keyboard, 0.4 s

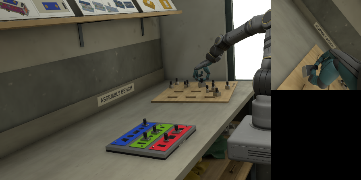R 298 327 1574, -3 100 2, -92 -3 38, 3, tips 14 26 91, 16 47 92, 5 37 54. Base. Camera 433, -2 21 98, 99 10 0

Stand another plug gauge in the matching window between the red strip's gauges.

> a94 f1 s45 e11 x3
